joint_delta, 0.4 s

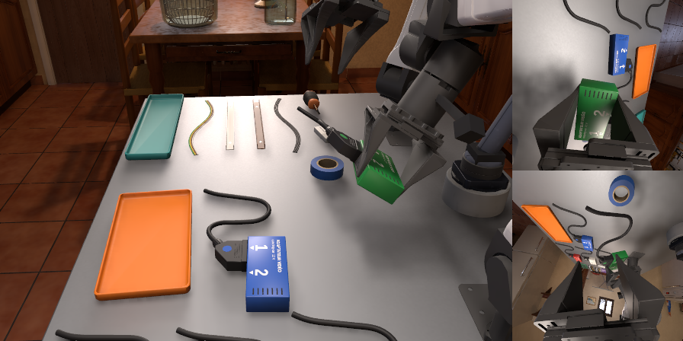R joints 40 -22 107 62 70 -60, 256 -105 211, 17 59 -79, -93 -17 -33, 59. L joints 77 -8 118 73 122 -21, 203 147 133, 51 16 -84, 86 -18 48, 55. Camera 351 669 459, 3 -86 -51, -100 -2 -1

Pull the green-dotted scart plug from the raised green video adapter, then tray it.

R554550433545478386500 L543473532477607414490
